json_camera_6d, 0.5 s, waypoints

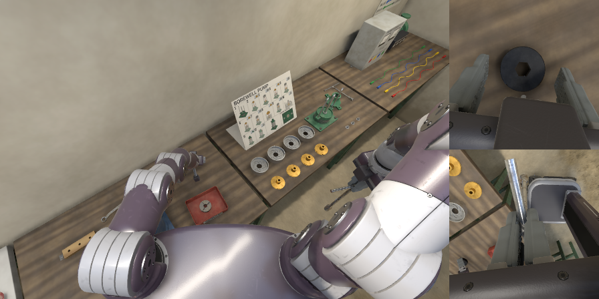R 390 107 643, 0 55 84, 23 82 -53, 9. L -156 56 1165, -3 2 100, 100 -4 3, 80. Base. Camera 1044, 0 -55 -84
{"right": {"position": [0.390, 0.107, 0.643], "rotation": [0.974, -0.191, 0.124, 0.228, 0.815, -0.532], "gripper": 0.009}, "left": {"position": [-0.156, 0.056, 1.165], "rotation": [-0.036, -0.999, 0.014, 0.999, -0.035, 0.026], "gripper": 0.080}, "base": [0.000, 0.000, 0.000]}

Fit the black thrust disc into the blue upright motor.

{"right": {"position": [0.390, 0.107, 0.642], "rotation": [0.974, -0.191, 0.124, 0.228, 0.815, -0.533], "gripper": 0.000}, "left": {"position": [-0.157, 0.055, 1.184], "rotation": [-0.036, -0.999, 0.015, 0.999, -0.036, 0.026], "gripper": 0.080}, "base": [0.000, 0.000, 0.000]}
